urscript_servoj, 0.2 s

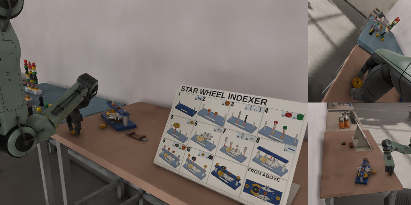R joints -30 -6 123 36 -102 -62, 301 273 21, 0 0 -100, -25 97 0, 22, tips 20 28 148, 20 85 150, 8 52 90, -13 48 80. Torso joints 677. Base. Camera 107 -821 442, 47 84 -27, 87 -49 -1
servoj([-0.5323, -0.1119, 2.1450, 0.6326, -1.7822, -1.0774])
rq_move(207)
set_thumb([0.020, 0.028, 0.148])
set_index([0.020, 0.085, 0.150])
set_middle([0.008, 0.052, 0.090])
set_ring([-0.013, 0.048, 0.080])
set_torso([0.677])
set_base([0.000, 0.000, 0.0000])

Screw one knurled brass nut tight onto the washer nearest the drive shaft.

servoj([-0.5319, -0.1145, 2.1396, 0.6320, -1.7750, -1.0825])
rq_move(206)
set_index([0.020, 0.084, 0.150])
set_middle([0.008, 0.053, 0.089])
set_ring([-0.013, 0.048, 0.079])
set_base([0.000, 0.000, 0.0002])
